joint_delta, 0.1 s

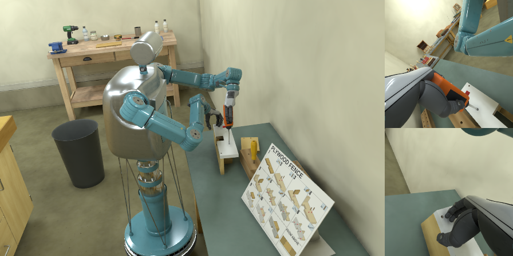R joints 59 -1 -77 103 25 -84 49, 377 145 132, 1 2 -100, 76 66 2, 40, tips 15 19 124, 21 74 125, 4 75 125. L joints 76 11 -53 83 85 -85 -31, 476 -33 272, 0 -3 -100, 7 100 -3, 33, tips 27 -22 124, 20 -72 125, 4 -67 124. Torso joints 331. Base. Camera 545 -1569 1055, -15 87 -47, 99 13 -8

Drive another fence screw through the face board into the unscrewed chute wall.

R499499498490507501495501t500500500i499501500m500501501 L488500493492498503482485t495453478i500534487m500515495 T499
